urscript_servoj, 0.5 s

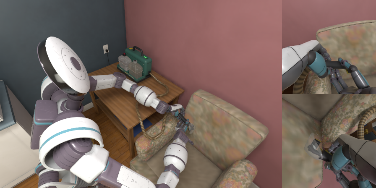R joints 70 35 -62 82 -99 19 5, 889 -52 744, 87 48 9, -19 52 -83, 31, tips 21 30 153, 29 83 154, 5 80 154. L joints 90 29 -85 93 10 -64 111, 865 -13 783, 35 -32 -88, -90 -39 -21, 25, tips 21 -32 153, 29 -79 154, 5 -75 154. Torso joints 420. Base. Camera 198 -586 1797, 32 66 -68, 90 -43 0
servoj([1.2199, 0.6098, -1.0843, 1.4304, -1.7234, 0.3272, 0.0921]) # right
rq_move(188) # right
set_thumb([0.021, 0.030, 0.153]) # right
set_index([0.029, 0.083, 0.154]) # right
set_middle([0.005, 0.080, 0.154]) # right
servoj([1.5729, 0.5052, -1.4776, 1.6226, 0.1808, -1.1110, 1.9409]) # left
rq_move(201) # left
set_thumb([0.021, -0.032, 0.153]) # left
set_index([0.029, -0.079, 0.154]) # left
set_middle([0.005, -0.075, 0.154]) # left
set_torso([0.420])
set_base([0.000, 0.000, 0.0000])

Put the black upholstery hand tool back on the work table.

servoj([1.2189, 0.6100, -1.0874, 1.4323, -1.7435, 0.3248, 0.1038]) # right
rq_move(203) # right
set_thumb([0.021, 0.029, 0.153]) # right
set_index([0.029, 0.084, 0.154]) # right
set_middle([0.005, 0.081, 0.154]) # right
servoj([1.5748, 0.5039, -1.4766, 1.6246, 0.1839, -1.1156, 1.9392]) # left
rq_move(233) # left
set_thumb([0.027, -0.067, 0.140]) # left
set_index([0.028, -0.056, 0.145]) # left
set_middle([0.007, -0.066, 0.150]) # left
set_base([0.000, 0.000, 0.0001])
